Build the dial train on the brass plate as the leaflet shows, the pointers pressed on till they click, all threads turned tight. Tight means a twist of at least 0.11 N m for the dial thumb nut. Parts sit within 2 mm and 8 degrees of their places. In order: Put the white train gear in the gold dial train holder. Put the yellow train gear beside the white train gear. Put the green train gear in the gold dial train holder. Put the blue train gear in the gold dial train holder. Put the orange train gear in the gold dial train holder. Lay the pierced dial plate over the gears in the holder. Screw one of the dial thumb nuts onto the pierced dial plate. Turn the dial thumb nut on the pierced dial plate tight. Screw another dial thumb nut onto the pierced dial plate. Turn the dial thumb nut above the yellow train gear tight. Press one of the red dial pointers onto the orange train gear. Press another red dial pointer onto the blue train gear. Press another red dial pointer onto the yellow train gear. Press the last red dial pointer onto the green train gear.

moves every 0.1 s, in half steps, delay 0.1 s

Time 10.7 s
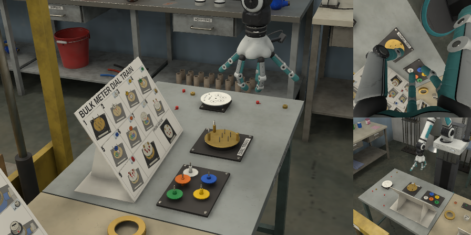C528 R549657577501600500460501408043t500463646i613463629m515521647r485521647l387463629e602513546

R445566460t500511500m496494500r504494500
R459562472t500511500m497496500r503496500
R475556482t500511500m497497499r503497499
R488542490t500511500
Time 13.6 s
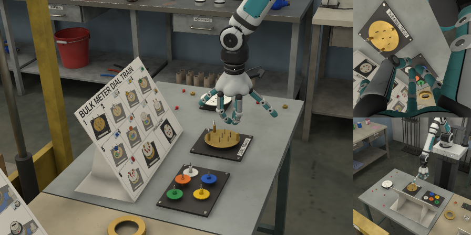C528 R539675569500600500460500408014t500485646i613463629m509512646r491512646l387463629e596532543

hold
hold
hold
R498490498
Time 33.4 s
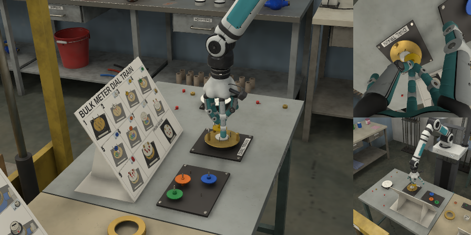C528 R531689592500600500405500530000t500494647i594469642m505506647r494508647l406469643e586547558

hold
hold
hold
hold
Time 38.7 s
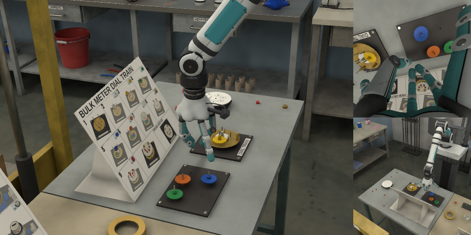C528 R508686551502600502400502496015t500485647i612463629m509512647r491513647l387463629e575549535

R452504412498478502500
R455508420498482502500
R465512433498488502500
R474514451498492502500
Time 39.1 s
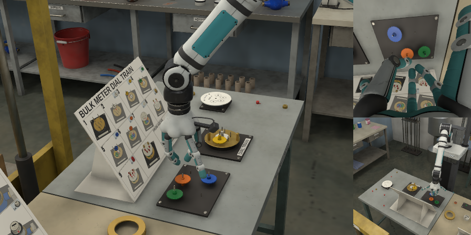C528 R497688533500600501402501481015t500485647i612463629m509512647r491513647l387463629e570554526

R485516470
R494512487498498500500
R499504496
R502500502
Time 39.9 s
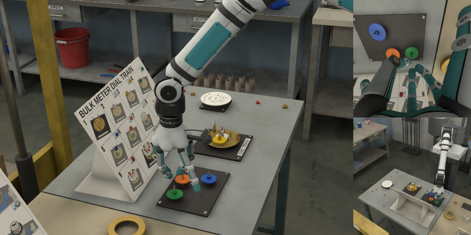C528 R494691527500600500402500478015t500485647i612463629m509512647r491513647l387463629e568557524

R507528503
R505538503
R502540502
R504534501
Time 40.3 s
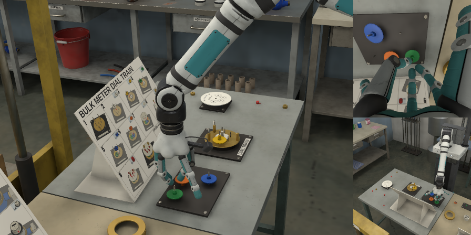C528 R495699527500600500402500479015t500485647i612463629m509512647r491513647l387463629e565562525

R502526502
R502516502
R502508500
R504502499
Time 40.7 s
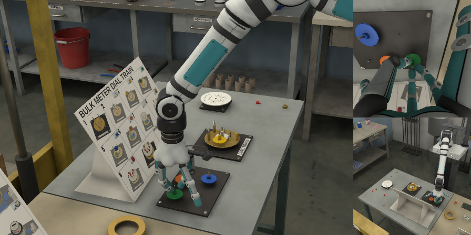C528 R495703527500600500402500479015t500485647i612463629m509512647r491513647l387463629e564565525

hold
R502498502
hold
Rt500502500m499498500r501499500
Rt500505500m497495500r503496500
Rt500505500
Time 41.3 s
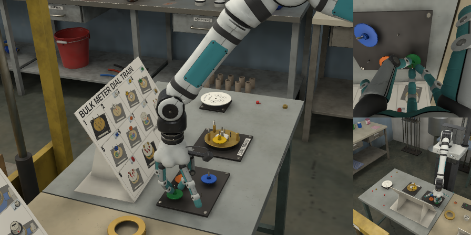C528 R495704527500600500402500479013t500486647i612463629m508512647r491512647l387463629e564565525

R502498502t500505500m496495499r503496500
Rt500505500m495494502r504495500
Rt500505500m495494502
Rt500504499r505494501
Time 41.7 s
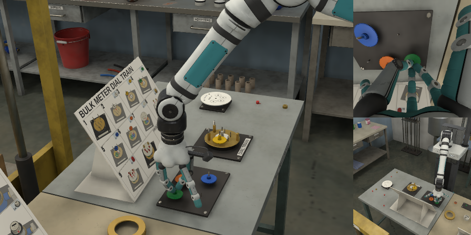C528 R494703527500600500402500479002t500492648i612463629m505506651r494508648l387463629e564565525

Rt500504497i499501501m496495495r503496497l501500501
Rt500507495i497502503m494494494r504495494l504501503
Ri495502505m495495494l507502506
Rt500507496i494502505r503496496
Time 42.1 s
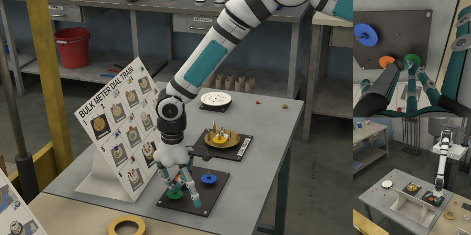C528 R494704527500600500402500478000t500492647i611464630m505505649r494507648l390464631e564566525

Rt500504498i494502505m496496497r503497498l506502505
R502496502i494502505l506502505
Ri494502504r503496497
Ri494502504m496495497
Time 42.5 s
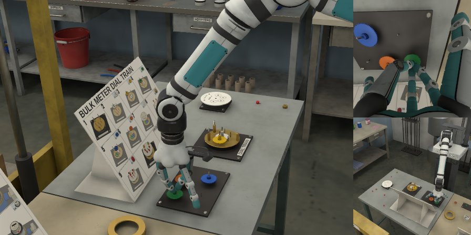C528 R495704527500600500402500479001t500493647i604466636m505506649r494508648l396466637e564565525

R502492502l500500499
R502482502
R505466503
R507452505500498500500l502501501
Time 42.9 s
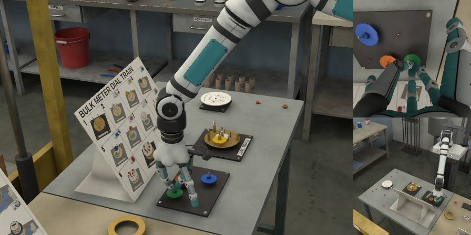C528 R495700528500600500402500479000t500493647i599468639m505506649r494508647l398467637e565563525

R515444520500490500500
R529446542500478500500
R542452562500468500500
R550462575500462500500
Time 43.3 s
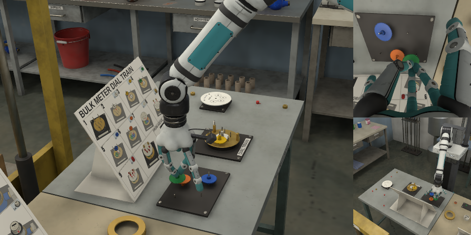C528 R500689536500600500407500464000t500493647i599468639m505506649r494507647l400468639e571553529

R555472580500456500500t500505497i499500501m496495497r502495498l502500501
R557478582502450500500i498501502r503495497l503501502
R558482584502448500500t500506496i496501502m496494496l504501503
R558486584500446500500
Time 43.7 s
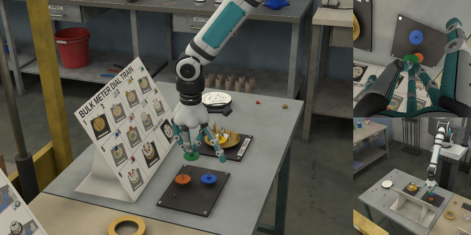C528 R510685551499600500422500437000t500493646i598468640m505506649r493507647l402468640e578545537

R558490584500444498500t500505497i497501501l503501502
R556492584502446498500i498501501m496495497l503501502
R558496584502448500500
R558498584500450500500
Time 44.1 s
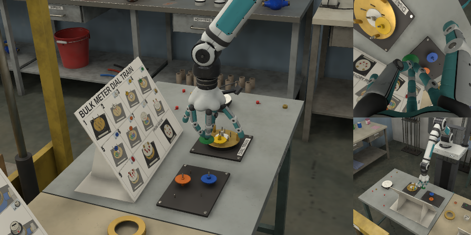C528 R522683569500600500453500412000t500493646i594470642m505505649r494507647l405469643e584542546

R557500582500456500500
R553504579502462500500
R547512568502470500500
R539520553502480500500
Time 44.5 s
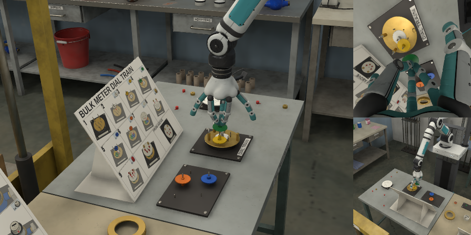C528 R534684587500600500483500401000t500493646i594470643m505505649r494507647l406470643e589542555

R525524532500490500500
R512526514500496500500t500504498m496496497
R503518504i502499499m497496497r502496497l498499498
R500508500i504498498l496499498
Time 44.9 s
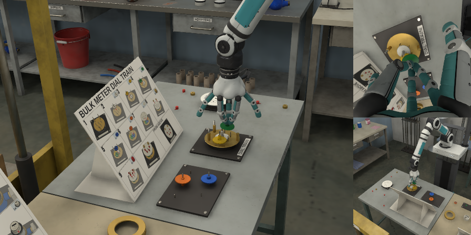C528 R538690593500600500490500400000t500493646i594470642m504505649r494507647l406469643e588545559

Ri504498498r502496498l496499497
R502498500i503499498l496499498
hold
hold
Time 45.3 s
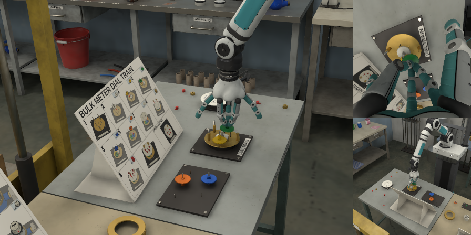C528 R538690593500600500490500400000t500493646i598468641m505505649r493507647l402468640e588545559

R502500500497500494500
R502502500487500484500
R502504500485500484500
R502508502493500491500
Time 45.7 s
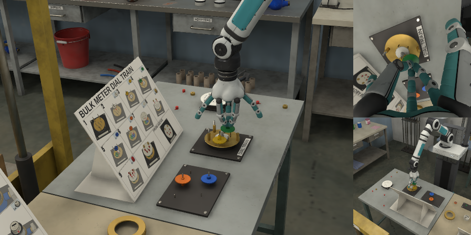C528 R538691593507600494490495401000t500493646i598468640m505505649r493507647l401468640e586549561

R504508499
R502508500i501500500m497497498r504496497
R502510500
R502510500
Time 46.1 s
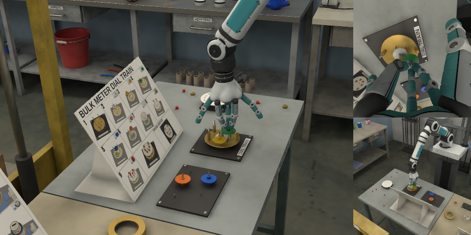C528 R538693593509599493490494401000t500493646i599468640m505506649r494507647l401468640e585551562

R502510500
R502508500
R502508500
R502510500
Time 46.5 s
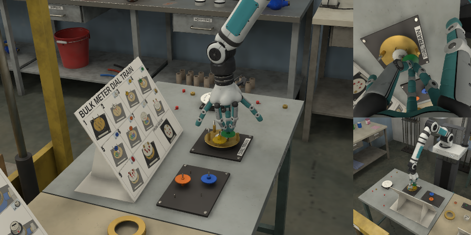C528 R538695593509599493490494401000t500493646i599468640m505506649r494507647l401468640e584552562

R502510500
R502510500
R502508500
R502508502
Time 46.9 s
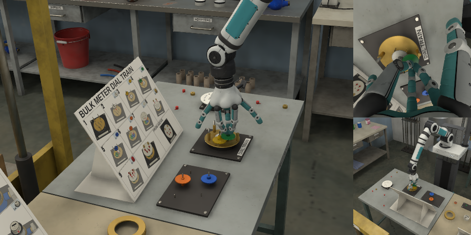C528 R538698592509599493490494401000t500493646i599468640m505506649r494507647l401468640e583554563

R504506501
R502504500
hold
Rm497496498r503495497
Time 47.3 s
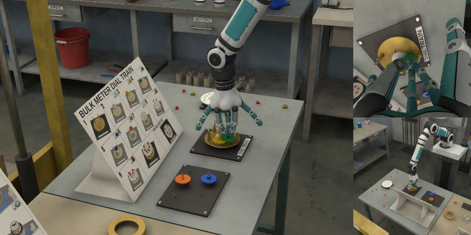C528 R538699593509599493490494401000t500493646i599468640m505506649r494507647l401468640e582555563

Rt499505497i499500501m497496497r503494497l501500500
R504498499t500503499i499500500m498498499r501497499
Rt500500501i500500499m500501500r500501500l499500500
R502498500t500499500i501500500m501501499l499500500
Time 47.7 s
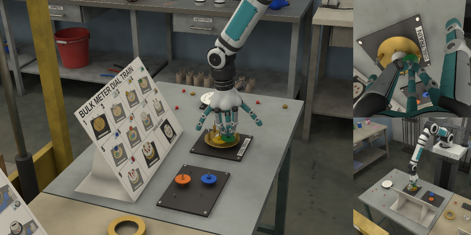C528 R538699593509599493490494401002t500492647i598468640m505506649r493508647l400468640e583555563

R502496500m501501499r500501500
R502492500t500499499m501501499
R502484500t500498499i499500500m501502499r499501499
R502476500t500495500m503505500r497504500l499500499
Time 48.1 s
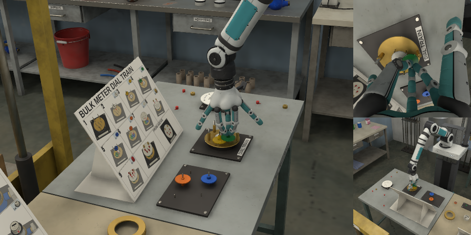C528 R538697593509599493490494401004t500490646i599468641m506507647r493509647l401468640e583553563

R502472500t500494500i502499498m504506499r497505499l493498495
R502478500i511496491r498503500l490497493
R502488500i515495489m502503500l490496492
Ri511496491l493497494
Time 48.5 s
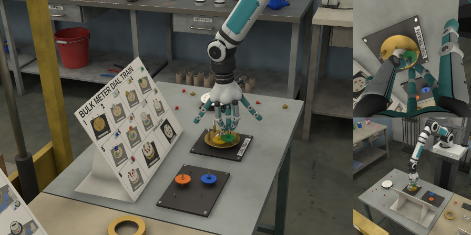C528 R538693593509599493490494401015t500485646i603466638m509512647r490512647l392465634e585551562

Ri507498494
Ri506498495r501500500l496499496
R502494498m499500500
R501484496
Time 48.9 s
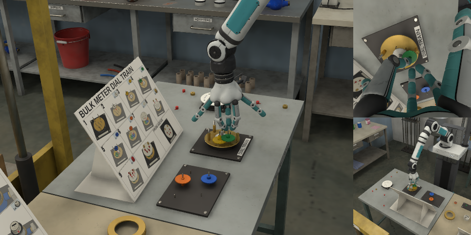C528 R538693592509599493490494401015t500485646i612464630m510513647r491513647l390464631e585551561

R498478484500502502500l497499497
R489474469500504502500
R482474450502506502500
R477478433503508504500
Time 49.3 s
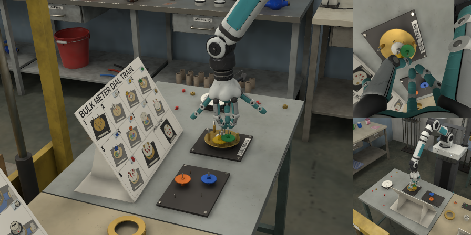C528 R535687584508600494486495401015t500485646i612463629m509513647r491513647l389464631e586546557

R473484419505510503500l497499497
R470488412505510503500
R469494408505512505500
R468498410505514507500
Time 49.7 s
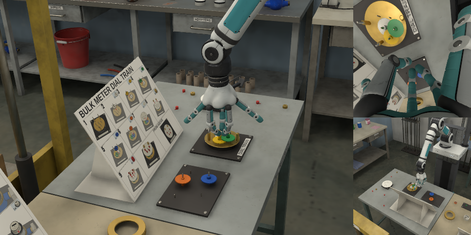C528 R528686567505600497479498402015t500485646i613463629m509513647r491513647l388464630e584543546

R470502412503512506500
R471504416503510504500
R474508425503508504500
R480512436501506504500
